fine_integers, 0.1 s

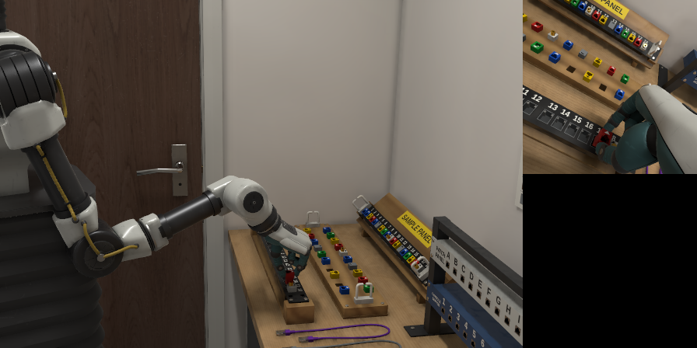R 527 -227 82, 6 16 -99, 95 -33 0, 7, tips 15 31 124, 16 60 126, 7 45 62, -10 43 56, -22 41 51. Base. Camera -138 -1315 677, 46 84 -28, 88 -47 1
52683,-22716,8233,-24730,-17614,-2147,652,1506,3094,12431,1573,5989,12560,682,4503,6244,-1023,4311,5587,-2174,4145,5085,0,0,0

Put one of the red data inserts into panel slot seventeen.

52772,-22710,8125,-24724,-17613,-2140,0,1600,4256,12058,1758,4793,12163,677,4451,6265,-1048,4270,5599,-2131,4144,5082,2,-1,0
